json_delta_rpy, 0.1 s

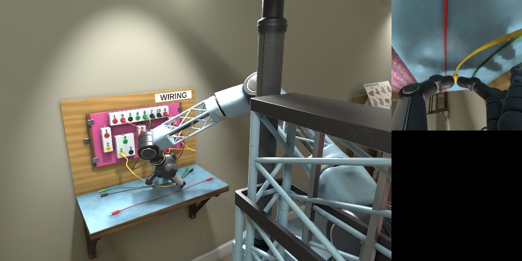R -83 764 773, 50 28 -82, -28 95 16, 4, tips 0 -17 158, 30 119 161, 0 10 161, -30 119 162. Base. Camera -457 -247 1342, 41 87 -29, 90 -43 -1

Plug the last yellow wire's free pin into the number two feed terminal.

{"arm": {"position": {"x": -2.4, "y": -8.8, "z": 3.2}, "grip": 0.00, "thumb": {"thumb_x": 0.0, "thumb_y": -1.4, "thumb_z": 1.4}, "index": {"index_x": 0.0, "index_y": -2.1, "index_z": 1.9}, "middle": {"middle_x": 0.0, "middle_y": 1.3, "middle_z": 1.9}, "ring": {"ring_x": 0.0, "ring_y": -2.4, "ring_z": 2.0}}}
